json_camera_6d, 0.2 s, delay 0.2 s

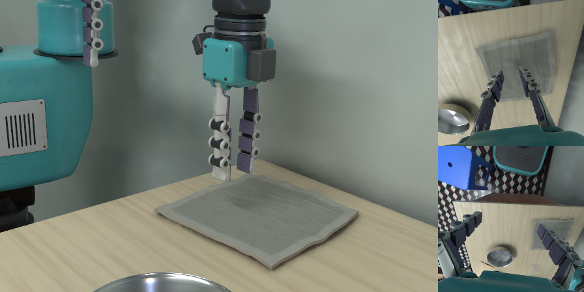R -217 -92 656, -3 95 32, 85 -14 50, 116. L 20 20 719, -3 94 33, 68 -22 70, 36. Camera 322, 3 -95 -32
{"right": {"position": [-0.217, -0.092, 0.656], "rotation": [-0.522, -0.289, 0.803, 0.852, -0.139, 0.505], "gripper": 0.116}, "left": {"position": [0.020, 0.020, 0.719], "rotation": [-0.735, -0.244, 0.633, 0.677, -0.222, 0.701], "gripper": 0.036}}

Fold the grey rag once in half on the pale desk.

{"right": {"position": [-0.217, -0.092, 0.656], "rotation": [-0.522, -0.288, 0.803, 0.852, -0.140, 0.504], "gripper": 0.116}, "left": {"position": [-0.004, 0.058, 0.658], "rotation": [-0.735, -0.243, 0.633, 0.677, -0.218, 0.703], "gripper": 0.038}}
